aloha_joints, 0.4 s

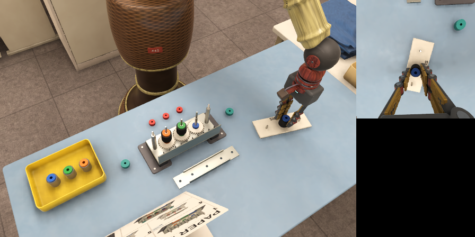R joints -35 44 26 63 0 46 -79, 616 410 50, 0 0 -100, -92 -40 0, 30. Torso joints 262. Base. Camera 1100 -4 817, -56 6 -82, 12 99 0
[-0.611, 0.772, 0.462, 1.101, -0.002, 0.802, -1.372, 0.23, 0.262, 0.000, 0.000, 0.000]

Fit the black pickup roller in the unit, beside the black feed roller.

[-0.610, 0.700, 0.444, 1.132, -0.003, 0.861, -1.372, 0.17, 0.262, 0.000, 0.000, 0.000]
